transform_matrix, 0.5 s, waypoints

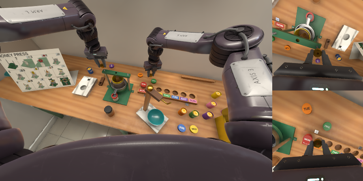R 597 -133 142, 0 0 -100, 17 -98 0, 27. L 597 200 250, 9 1 -100, 2 100 1, 27. Base. Camera 128 -2 656, 54 -2 -84, -4 -100 0
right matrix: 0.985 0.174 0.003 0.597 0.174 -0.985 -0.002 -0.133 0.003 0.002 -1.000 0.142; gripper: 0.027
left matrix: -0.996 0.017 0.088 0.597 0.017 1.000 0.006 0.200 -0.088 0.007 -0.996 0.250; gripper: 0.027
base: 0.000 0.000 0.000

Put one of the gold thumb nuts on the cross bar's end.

right matrix: 0.985 0.174 0.003 0.597 0.174 -0.985 -0.002 -0.133 0.002 0.002 -1.000 0.143; gripper: 0.000
left matrix: -1.000 0.019 -0.001 0.595 0.019 1.000 0.009 0.198 0.001 0.009 -1.000 0.237; gripper: 0.000
